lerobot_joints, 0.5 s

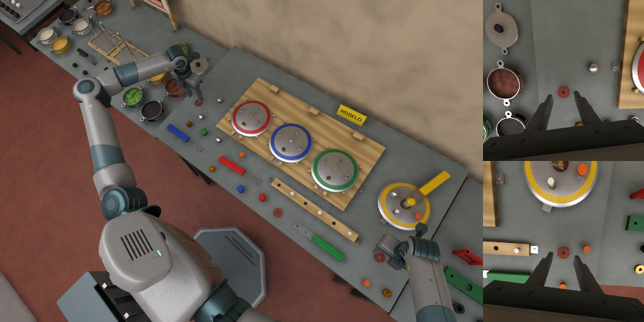R joints -42 122 23 105 -71 62 -152, 538 -477 904, 0 0 -100, 0 -100 0, 53. L joints 109 69 -115 92 -83 83 -147, 572 540 903, 0 0 -100, 20 -98 0, 53. Torso joints 642. Base. Camera 254 -238 1961, 19 34 -92, 68 -72 -12
{"right_j1.pos": -42.5, "right_j2.pos": 122.3, "right_j3.pos": 22.9, "right_j4.pos": 105.2, "right_j5.pos": -71.4, "right_j6.pos": 62.0, "right_j7.pos": -151.5, "right_grip.pos": 41, "left_j1.pos": 109.1, "left_j2.pos": 69.1, "left_j3.pos": -115.0, "left_j4.pos": 92.0, "left_j5.pos": -83.5, "left_j6.pos": 82.7, "left_j7.pos": -147.4, "left_grip.pos": 42, "t1.pos": 641.7, "forward.pos": 0.0, "left.pos": 0.0, "turn_left.pos": 0.0}

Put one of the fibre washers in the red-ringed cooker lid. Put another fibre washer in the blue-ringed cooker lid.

{"right_j1.pos": -46.4, "right_j2.pos": 122.7, "right_j3.pos": 22.8, "right_j4.pos": 104.8, "right_j5.pos": -73.1, "right_j6.pos": 58.4, "right_j7.pos": -150.8, "right_grip.pos": 41, "left_j1.pos": 106.5, "left_j2.pos": 68.8, "left_j3.pos": -116.2, "left_j4.pos": 91.7, "left_j5.pos": -84.4, "left_j6.pos": 79.0, "left_j7.pos": -147.4, "left_grip.pos": 42, "t1.pos": 641.2, "forward.pos": -0.1, "left.pos": 0.0, "turn_left.pos": 0.0}
